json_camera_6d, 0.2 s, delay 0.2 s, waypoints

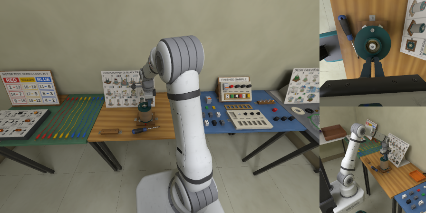R -70 -18 783, 0 71 71, -11 -70 70, 8. Base. Camera 710, 0 -71 -71
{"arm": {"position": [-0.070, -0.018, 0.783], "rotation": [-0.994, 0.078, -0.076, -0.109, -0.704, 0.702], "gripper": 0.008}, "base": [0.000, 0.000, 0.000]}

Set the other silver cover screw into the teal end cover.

{"arm": {"position": [-0.069, -0.015, 0.786], "rotation": [-0.916, 0.285, -0.283, -0.401, -0.648, 0.648], "gripper": 0.000}, "base": [0.000, 0.000, 0.001]}
